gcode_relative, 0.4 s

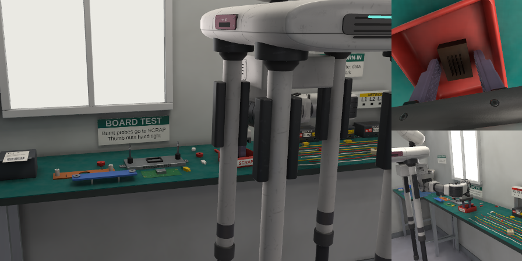R 564 -60 22, 1 -1 -100, -100 -1 -1, 47. Base. Camera -941 553 520, 93 -27 -23, -28 -96 1

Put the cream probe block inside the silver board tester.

G91 G1 X0.0 Y0.1 Z7.6 A0.0 B0.0 C0.0 S48.7
